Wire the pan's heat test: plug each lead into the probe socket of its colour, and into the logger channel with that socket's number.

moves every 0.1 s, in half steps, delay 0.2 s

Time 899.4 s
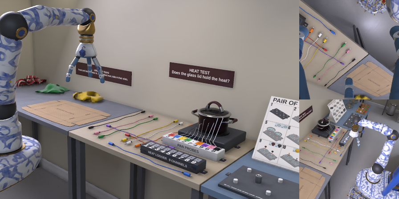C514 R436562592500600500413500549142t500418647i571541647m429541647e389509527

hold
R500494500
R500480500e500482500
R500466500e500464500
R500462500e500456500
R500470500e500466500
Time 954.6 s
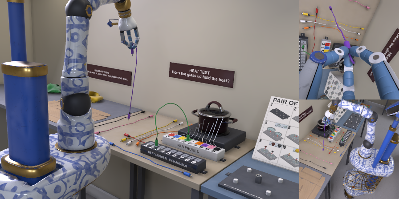C514 R479531649520592532573464559003t500490647i507505648m491503647e437494557

hold
hold
hold
hold
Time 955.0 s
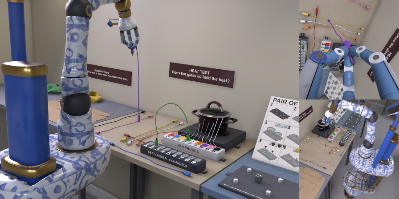C514 R479531649520592532573464559003t500490647i507505648m491503647e437494557

hold
hold
hold
hold
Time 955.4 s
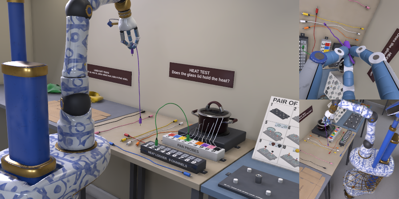C514 R479531649520592532573464559003t500490647i507505648m491503647e437494557

hold
hold
hold
hold
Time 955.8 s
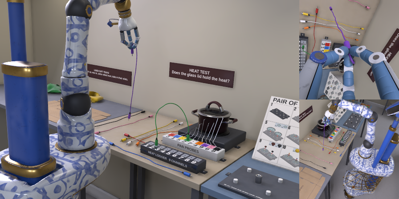C514 R479531649520592532573464559003t500490647i507505648m491503647e437494557

hold
hold
hold
hold
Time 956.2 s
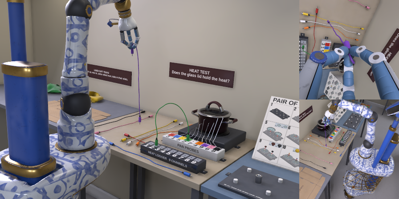C514 R479531649520592532573464559003t500490647i507505648m491503647e437494557

hold
hold
hold
hold
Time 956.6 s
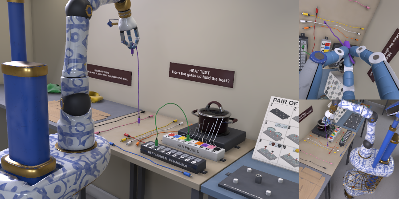C514 R479531649520592532573464559003t500490647i507505648m491503647e437494557

hold
hold
hold
hold
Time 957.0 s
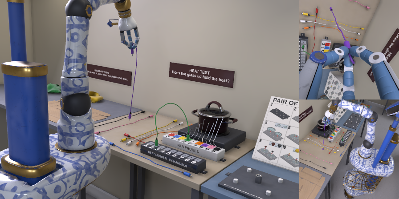C514 R479531649520592532573464559003t500490647i507505648m491503647e437494557

hold
hold
hold
hold
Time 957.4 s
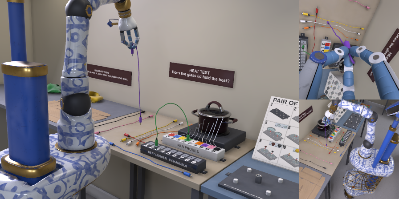C514 R479531649520592532573464559003t500490647i507505648m491503647e437494557

hold
hold
hold
hold
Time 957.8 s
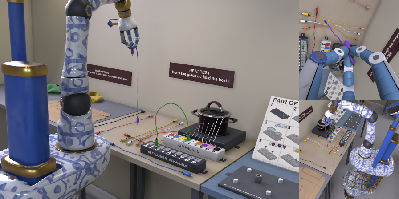C514 R479531649520592532573464559003t500490647i507505648m491503647e437494557

hold
hold
hold
hold
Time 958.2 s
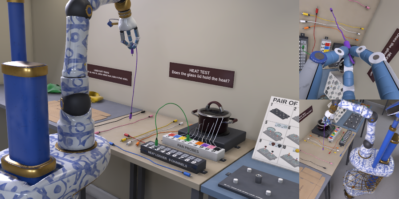C514 R479531649520592532573464559003t500490647i507505648m491503647e437494557

hold
hold
hold
hold
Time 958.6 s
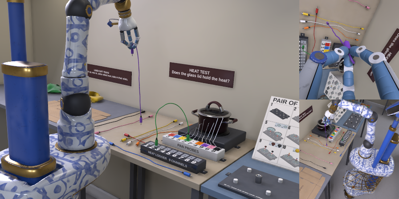C514 R479531649520592532573464559003t500490647i507505648m491503647e437494557

hold
hold
hold
hold
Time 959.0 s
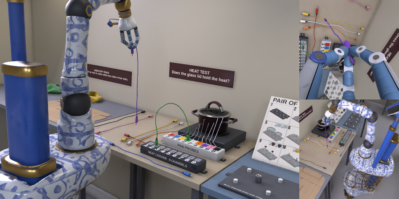C514 R479531649520592532573464559003t500490647i507505648m491503647e437494557

hold
hold
hold
hold
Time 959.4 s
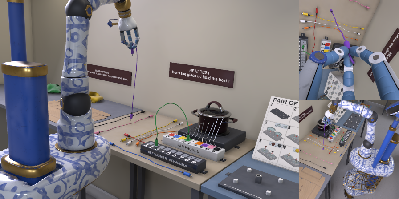C514 R479531649520592532573464559003t500490647i507505648m491503647e437494557

hold
hold
hold
hold
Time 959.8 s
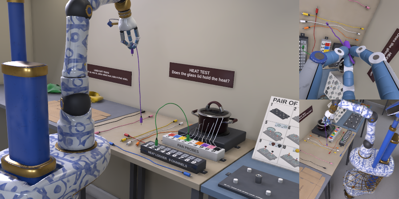C514 R479531649520592532573464559003t500490647i507505648m491503647e437494557

hold
hold
hold
hold
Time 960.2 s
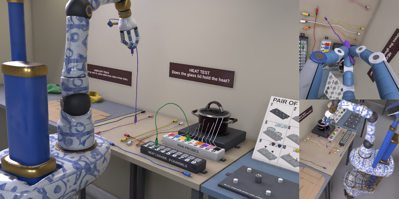C514 R479531649520592532573464559003t500490647i507505648m491503647e437494557

hold
hold
hold
hold
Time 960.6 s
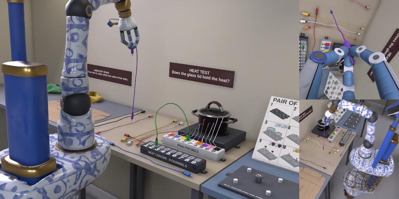C514 R479531649520592532573464559003t500490647i507505648m491503647e437494557

hold
hold
hold
hold
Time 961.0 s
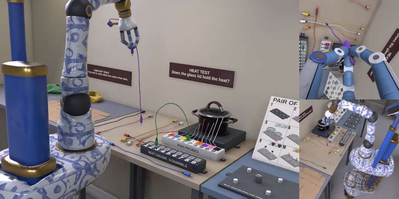C514 R479531649520592532573464559003t500490647i507505648m491503647e437494557

hold
hold
hold
hold
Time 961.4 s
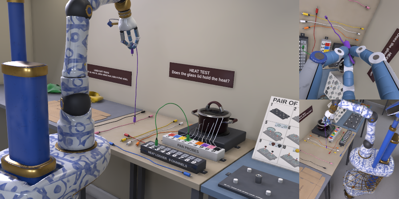C514 R479531649520592532573464559003t500490647i507505648m491503647e437494557

hold
hold
hold
hold
